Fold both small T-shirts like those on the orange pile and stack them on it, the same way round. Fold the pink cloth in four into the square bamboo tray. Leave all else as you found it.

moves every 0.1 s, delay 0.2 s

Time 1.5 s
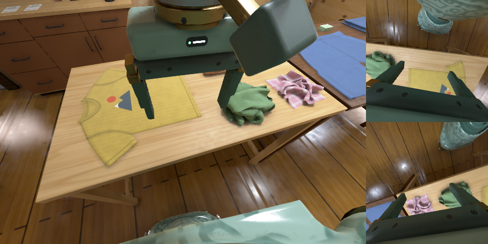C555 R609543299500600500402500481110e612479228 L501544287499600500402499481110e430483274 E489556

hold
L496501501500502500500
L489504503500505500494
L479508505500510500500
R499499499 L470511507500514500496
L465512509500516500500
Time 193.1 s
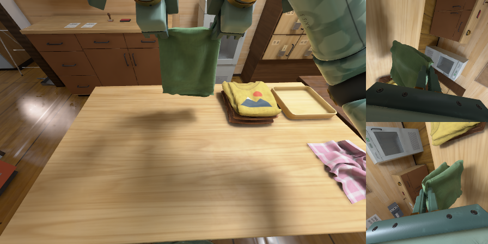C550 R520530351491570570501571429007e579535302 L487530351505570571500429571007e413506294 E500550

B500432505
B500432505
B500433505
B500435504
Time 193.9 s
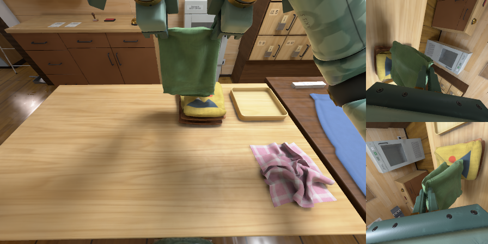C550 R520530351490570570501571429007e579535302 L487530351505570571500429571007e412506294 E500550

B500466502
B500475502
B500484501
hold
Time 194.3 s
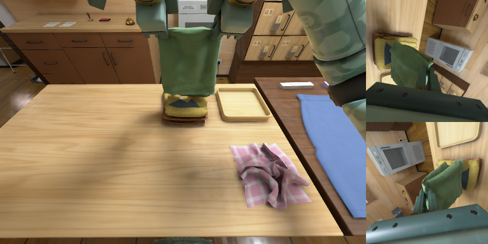C550 R520530351490570570501571429007e580535302 L487530351505570571500429571007e414506294 E500550

hold
hold
hold
hold
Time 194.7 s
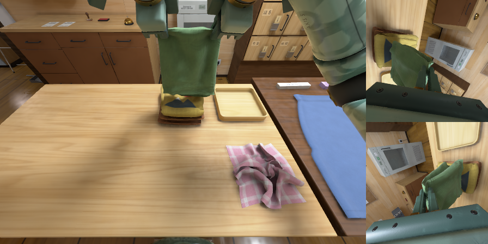C550 R520530351490570570501571429007e582535302 L487530351505570571500429571007e416505294 E500550

hold
hold
hold
hold
hold
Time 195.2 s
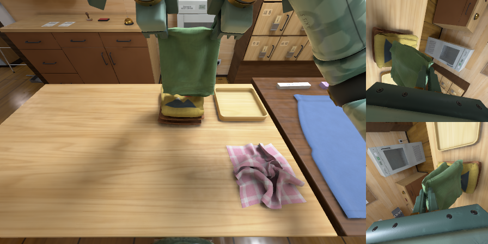C550 R520530351491570570501571429007e582535302 L487530351505570571500429571007e416506294 E500550

R500499500 L500499500
R498499505501500500500 L498499505501500500500
R496499512502500500500 L496499512502500500500
R494499520503499500500 L494500519503499500500
R494499525505500500500 L494499524504499500500
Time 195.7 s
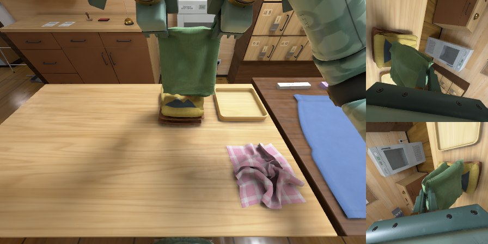C550 R519530352491570571500571430007e581536302 L487530352505570571500429570007e415506294 E500550

R494499527505500500500 L494499526505499500500
R494500527505500500500 L494499526505500500500
R495499526506500500500 L495499526505500500500
R495500525506500500500 L496500525505500500500
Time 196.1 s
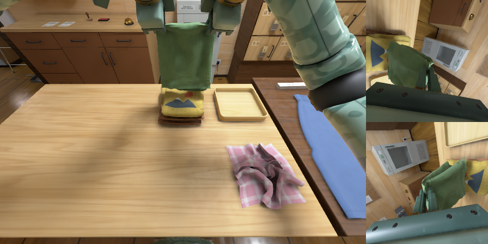C550 R517530362490567574501574433007e575540304 L484530361504567574499426567007e416510296 E500550

R497500525506499500500 L497500524505499500500
R497500524506499500500 L497501523506499499500
R498501523506500501500 L498502522506500499500
R498504522507500501500 L498505522506500500500
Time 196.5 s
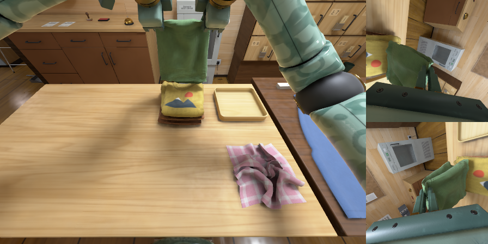C550 R515531373490562578501578438007e571543304 L482530372504562578499422562007e418514298 E500550

R499509522507500500500 L499509522507500500500
R500513521507500500500 L500513520507500500500
R500512516506500500500 L500513516506500500500
R500509511505500500500 L500509511505500500500
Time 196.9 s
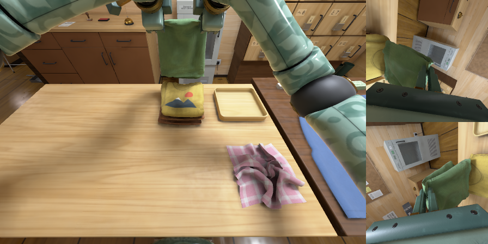C550 R514533382490555583501583444007e569545304 L482533382504555583499417555007e419519300 E500550

R500504505 L501504505
hold
L500499499
hold
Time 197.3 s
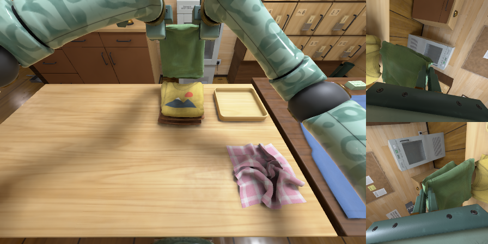C550 R514537388490550586501586450007e570548304 L482537387504550587499413550007e420523301 E500550

hold
hold
hold
hold
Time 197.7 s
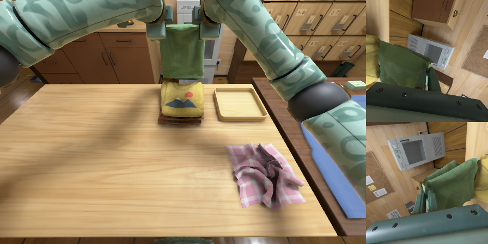C550 R514537388490550586501586450007e570548304 L482537387504550587499413550007e420523301 E500550

hold
hold
hold
hold
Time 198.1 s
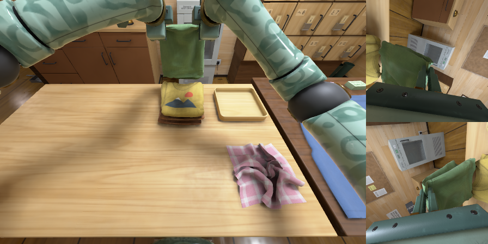C550 R514537388490550586501586450007e570548304 L482537387504550587499413550007e420523301 E500550

hold
hold
hold
hold
